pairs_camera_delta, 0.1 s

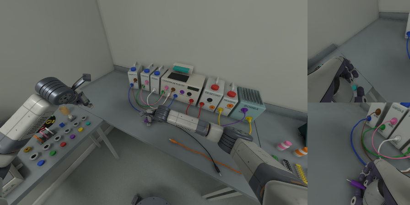R -47 131 713, -29 74 61, -21 -67 72, 8, tips 17 30 106, 18 63 108, 6 43 74, -10 40 66, -22 39 60. L -340 11 553, 21 57 80, 67 51 -54, 13, tips 17 -27 106, 17 -67 107, 7 -43 74, -10 -40 66, -21 -39 59. Base. Head 0 43. Camera 581, 0 -73 -68

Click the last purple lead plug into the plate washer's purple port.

R: position x=+0 y=+1 z=+1 rotation rx=+0.0 ry=+0.0 rz=+0.1 grip=+1 thumb thumb_x=+0 thumb_y=+0 thumb_z=+0 index index_x=+0 index_y=+0 index_z=+0 middle middle_x=+0 middle_y=+0 middle_z=+0 ring ring_x=+0 ring_y=+0 ring_z=+0 little little_x=+0 little_y=+0 little_z=+0 | L: position x=+0 y=+0 z=+0 thumb thumb_x=+0 thumb_y=+0 thumb_z=+0 index index_x=+0 index_y=+0 index_z=+0 middle middle_x=+0 middle_y=-1 middle_z=+0 ring ring_x=+0 ring_y=+0 ring_z=+0 little little_x=+0 little_y=+0 little_z=-1 | base forward=+0 left=+0 turn_left=+0.0
